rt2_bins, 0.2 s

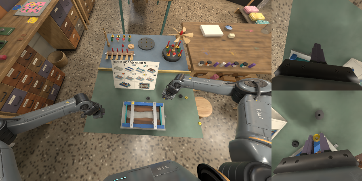R 422 -327 919, 0 0 -100, -70 -71 0, 23. L 385 232 952, 0 0 -100, 100 0 0, 0. Base. Head -12 67. Camera 217 -12 1706, 38 -8 -92, -20 -98 0

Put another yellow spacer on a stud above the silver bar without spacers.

0 117 161 138 128 128 128 255 128 128 128 128 128 128 255 128 128 128 128 128
